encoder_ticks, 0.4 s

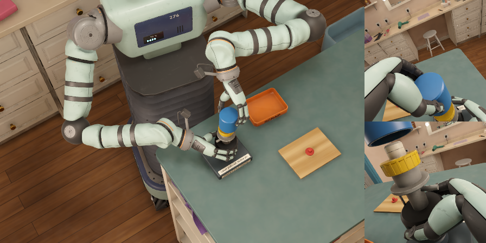R joints 45 35 -49 109 -147 37 -105, 471 63 96, -15 89 -42, 99 17 0, 63, tips 13 3 104, 17 77 105, 3 79 105. L joints 92 52 -57 123 102 -123 162, 478 66 253, 17 -33 -93, -89 -45 0, 46, tips 14 -10 105, 13 -69 105, 2 -68 105. Torso joints 242. Camera 1239 -251 1565, -51 12 -85, 34 94 -7
2564,2447,1491,3283,376,2464,855,63,13,3,104,17,77,105,3,79,105,3091,2639,1395,3448,3214,647,3889,46,14,-10,105,13,-69,105,2,-68,105,242

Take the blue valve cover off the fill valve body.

2568,2451,1489,3282,388,2462,851,48,17,54,89,17,41,99,4,60,103,3001,2649,1468,3320,3099,719,3708,31,16,-59,84,17,-35,95,4,-50,100,242
